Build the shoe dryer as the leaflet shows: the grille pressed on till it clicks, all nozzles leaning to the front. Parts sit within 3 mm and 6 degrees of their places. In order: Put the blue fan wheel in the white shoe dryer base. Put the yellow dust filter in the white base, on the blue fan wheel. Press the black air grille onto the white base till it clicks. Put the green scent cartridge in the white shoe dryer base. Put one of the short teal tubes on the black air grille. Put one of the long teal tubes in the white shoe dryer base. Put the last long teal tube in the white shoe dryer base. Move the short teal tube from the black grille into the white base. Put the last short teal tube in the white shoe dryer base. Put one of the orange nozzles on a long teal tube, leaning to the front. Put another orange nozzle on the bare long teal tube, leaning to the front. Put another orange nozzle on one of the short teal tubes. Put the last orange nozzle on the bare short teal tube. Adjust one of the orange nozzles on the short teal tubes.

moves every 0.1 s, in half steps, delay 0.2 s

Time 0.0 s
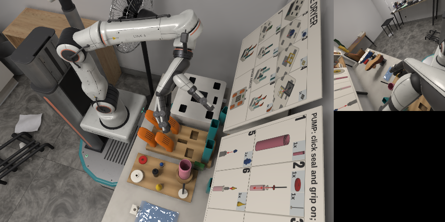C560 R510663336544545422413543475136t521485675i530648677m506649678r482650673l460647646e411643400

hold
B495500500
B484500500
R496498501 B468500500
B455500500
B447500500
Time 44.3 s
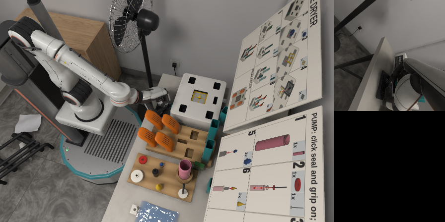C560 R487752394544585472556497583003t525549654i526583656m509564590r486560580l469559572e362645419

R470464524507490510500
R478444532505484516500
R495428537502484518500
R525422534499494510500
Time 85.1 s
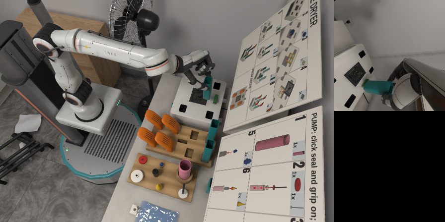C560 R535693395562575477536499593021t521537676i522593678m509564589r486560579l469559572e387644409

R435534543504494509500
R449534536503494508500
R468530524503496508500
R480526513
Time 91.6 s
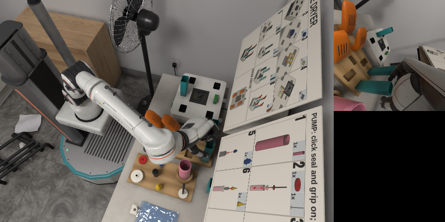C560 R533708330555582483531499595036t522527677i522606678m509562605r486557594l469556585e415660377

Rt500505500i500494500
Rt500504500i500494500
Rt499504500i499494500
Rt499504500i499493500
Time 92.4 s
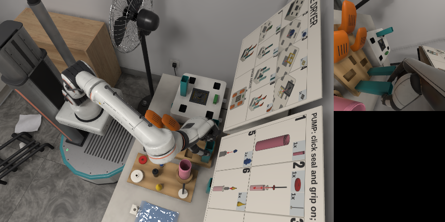C560 R533708330555582483531499595022t521535677i521595679m509562605r486557594l469556585e415660377

R498490501t502526493i504476493r500500496
R498474501t502526493i504475492m500500495r500500496l501501496
R495460503i503475492m500500496r500500496
R491452508m500500496r500501496l501501497
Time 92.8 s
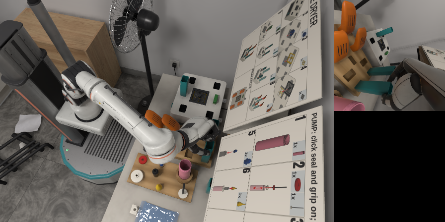C560 R533706330555582483531499595020t522536676i522593678m509562600r486557589l470557581e415660377

R483452525m500500496r500501496l500501497
R469454551m500500496r500501496l500501497
R461458576m500500496r500501496l500501497
R462462592m500501496r500501497l500501497
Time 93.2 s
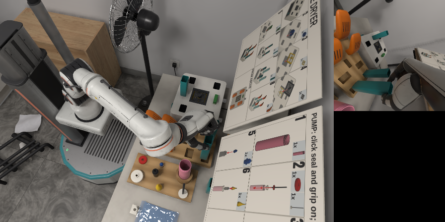C560 R531697334555582483531499595020t522536676i522593678m510562594r486558584l470558576e414658378

R469466602
R480468607m500501498r499502498l500501498
R492470608
R505474609
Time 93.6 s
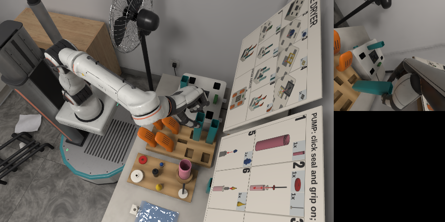C560 R523690354555581482532500595021t522536676i522593678m510563590r486559581l469559573e402649392

R518478608
R528480604
R538482602
R546484599
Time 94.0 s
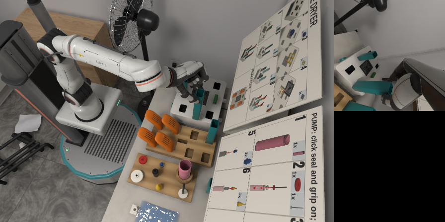C560 R525685377555582481532500595021t522536676i522593678m510564589r486560580l469560572e394645402

R553488595
R559492593502500499500
R562498586
R563502578
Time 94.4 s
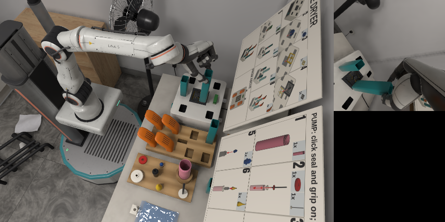C560 R534682396554582481532501595021t522536676i522593678m510564589r486560580l469560572e396645406

R560506568
R551512555
R535518539
R522520522
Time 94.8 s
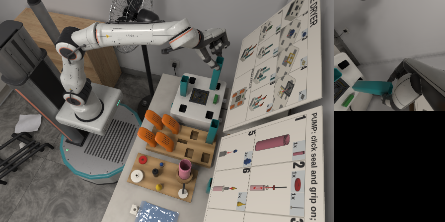C560 R549683415554582481532501595021t522536676i522593678m510564589r486560580l469560572e407648407

R511518509
R503512501
R499506498
hold
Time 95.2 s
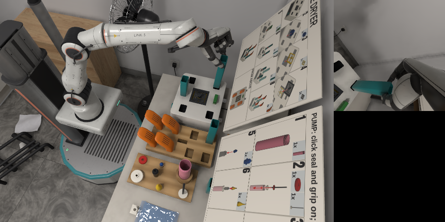C560 R553688420554582481532500595021t522536676i522593678m510564589r486560580l469560572e411650408

hold
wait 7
R496498501
R494502502498500497500
R492504503
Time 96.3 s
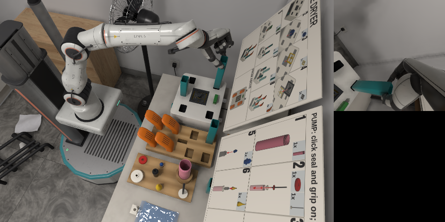C560 R553689420555582482532500595021t522536676i522593678m510564589r486560580l469560572e411650408

R494506502
R497508499
R497510499
R497508499
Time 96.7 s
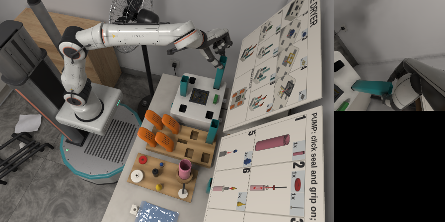C560 R553690421556581481532500595021t522536676i522593678m510564589r486560580l469560572e409649409

R497508499
R499508498
R499508498
R499508498
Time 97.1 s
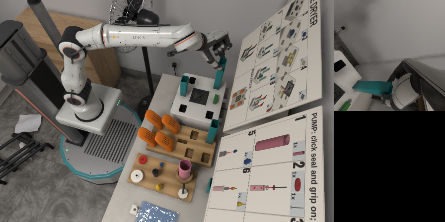C560 R553692421556581481532500595021t522536676i522593678m510564589r486560580l469560572e409649409

R499508498498500501500
R499508498
R497508499
R496510498
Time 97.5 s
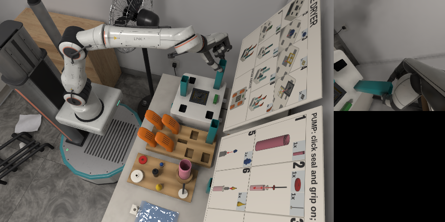C560 R553695420556581481532501595021t522536676i522593678m510564589r486560580l469560572e409649409

R499508498
R499508498
R499508498501500502500
R499510498
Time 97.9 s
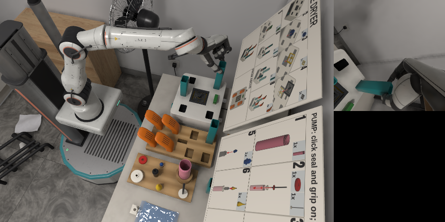C560 R553697420555581480532501595021t522536676i522593678m510564589r486560580l469560572e409649409

R499508498
R497506499
hold
hold
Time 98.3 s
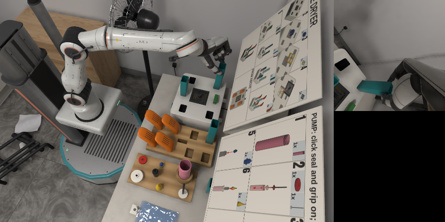C560 R554700420555581481532501595021t522536676i522593678m510564589r486560580l469560572e410649409

Rt502521495i503480494
Rt501508498i501492498
R497496499t500499500i500501500
Rt500499500i500501500
Rt500499500i500501500
R497492499t500498500i500502500
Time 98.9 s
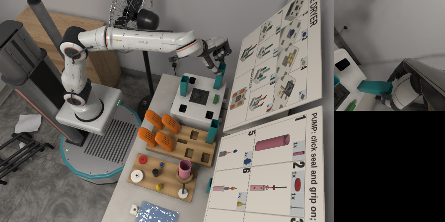C560 R553700420555581481532501595024t522534676i521595678m510564589r486560580l469560572e410649409

R491482501t500495500i500506500m500500502r500499501l500499501
R484468501t500491500i500510500m500499508r500500505l501498505
R477454498t500494500m499499508r500499505l500498504
R471444488t500498500m499500509r500498510l501498507
R467456457i500501500m499499508r500498507l500500505
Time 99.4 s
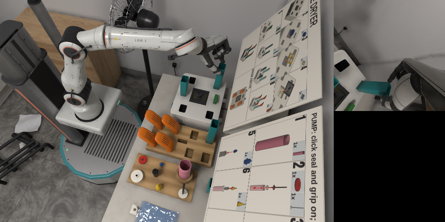C560 R552697421555581481532501595032t522529676i521602678m510563592r486559582l469559574e408649409

R465476422m500499507r500499507l500501504
R465492401m500500503r500500503l500500502
R467502395m500500502r500500502
R469510391501500502500r500500501l501499501
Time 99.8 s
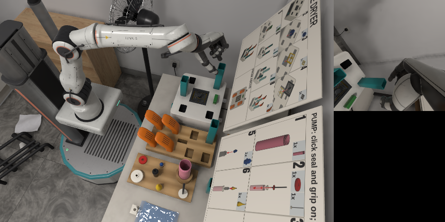C560 R546688412555581481532501595036t522527676i521606678m509562604r486557591l469558581e404647407

R469512388m500500501l501499501
R473514386501500502500l501499501
R478514390l501499501
R482520390l501499501
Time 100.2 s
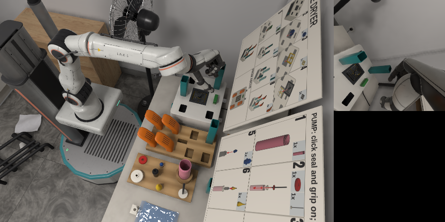C560 R540690389555581482531500595035t522527676i521606678m509561605r486557593l469557583e402647402

R488526395
R495538405l500500501
R503546421
R509552444
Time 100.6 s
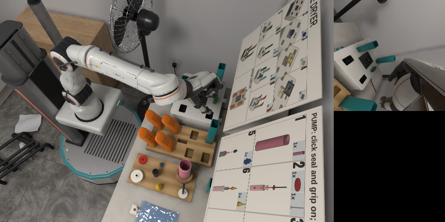C560 R536694366555582483531499595036t522527676i521606678m509562605r486557594l470555584e407650395

R510550465
R508544480
R506534491
R503524498500500500500
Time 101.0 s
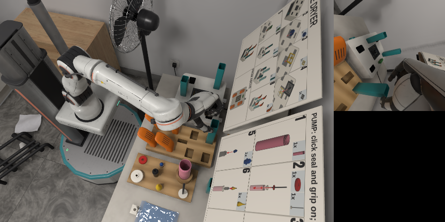C560 R538703354555582483531499595036t522527676i521606678m509562605r486557594l470556585e412654388

R502512499
hold
hold
R498498501
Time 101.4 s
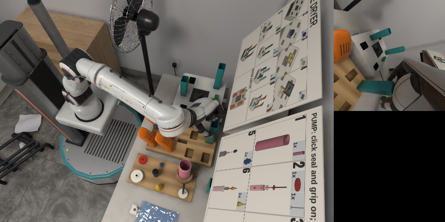C560 R540710352554582483531499595036t522527676i521606678m509562605r486557594l470556585e413655387

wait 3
Rt500505500i500494500
hold
Rt500505500i500494500
Rt500504500i500494499
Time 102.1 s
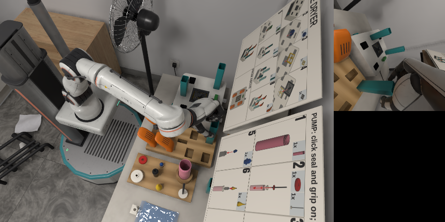C560 R540710352554582483531499595031t522530677i522603678m509562605r486557594l470556585e413655387

Rt499504500i499494499
Rt499504500i499494500
Rt500504500i500496500
hold
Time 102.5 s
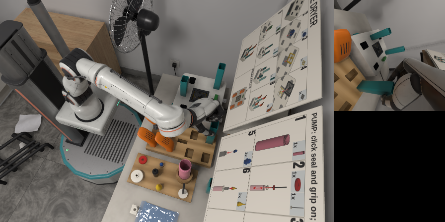C560 R540710352554582483531499595023t521535677i521597678m509562605r486557594l470556585e413655387

Rt501512497i502488497m500500497r500500497l501500497
Rt502521495i503479494m500499495r500500496l501501496
R498490501t502524494i503477493r500500496
R497476502t502524493i503475492m500500495r500500496l501501496
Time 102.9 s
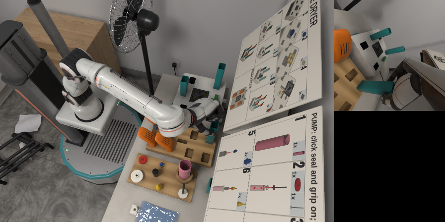C560 R540710352554582483531499595020t522537676i522595678m509562603r486557592l470556583e413655387

R494462502m500500495r500500496
R492452503m500500496r500501496l501501497
R482446509m500500496r500501496l500501497
R468438521m500500496r500501496l500501497
